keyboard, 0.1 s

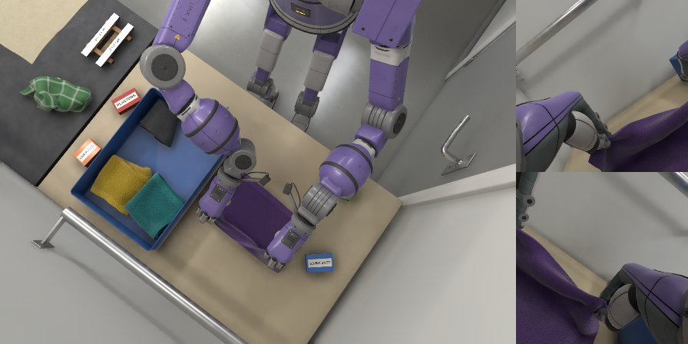R -123 1242 63, -20 94 -28, -55 -34 -76, 1, tips 13 44 121, 19 59 125, 3 60 125, -12 54 122. L 32 1200 -47, -26 90 -36, 53 44 72, 0, tips 16 -42 125, 22 -52 126, 3 -50 125, -12 -43 120. Base. Camera 1302, 0 99 15, 100 0 0

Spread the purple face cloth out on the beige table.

R> d3 f1 w2 x1 L> d4 f3 w4
